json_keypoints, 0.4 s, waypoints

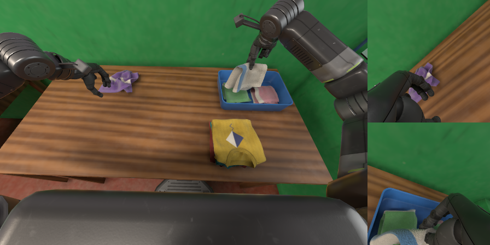R 578 -268 212, -7 -1 -100, 91 -40 -6, 0, tips 5 36 123, 23 45 124, 7 53 128, -11 43 56, -22 42 51. L 435 321 200, 0 0 -100, -99 11 0, 37, tips 15 -21 124, 24 -73 125, 6 -73 125, -10 -40 66, -22 -39 60. Base. Camera 80 2 566, 50 1 -87, 2 -100 0
{"right": {"points": [586.4, -267.2, 332.0, 568.9, -264.0, 212.9, 587.1, -272.1, 211.7], "thumb": [5.4, 35.8, 123.4], "index": [23.0, 44.8, 123.8], "middle": [7.4, 52.9, 127.7], "ring": [-10.5, 43.1, 55.7], "little": [-22.0, 41.8, 50.9]}, "left": {"points": [434.7, 321.2, 320.2, 406.2, 324.1, 200.2, 463.1, 318.1, 200.2], "thumb": [15.2, -20.7, 124.3], "index": [23.7, -72.6, 125.1], "middle": [6.3, -73.2, 125.1], "ring": [-9.8, -39.9, 65.8], "little": [-21.5, -39.0, 59.8]}, "base": [0.0, 0.0, 0.000]}

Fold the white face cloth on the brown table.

{"right": {"points": [563.7, -212.5, 354.1, 550.3, -211.6, 234.5, 570.0, -214.8, 233.9], "thumb": [19.4, 71.6, 107.0], "index": [17.4, 31.1, 116.2], "middle": [3.7, 30.5, 114.2], "ring": [-10.7, 43.5, 55.4], "little": [-21.6, 41.8, 50.9]}, "left": {"points": [425.6, 338.0, 323.2, 397.1, 340.8, 203.2, 454.1, 334.8, 203.2], "thumb": [15.1, -21.0, 124.3], "index": [23.6, -72.5, 125.1], "middle": [6.2, -73.0, 125.1], "ring": [-9.9, -39.8, 65.8], "little": [-21.1, -39.1, 59.2]}}
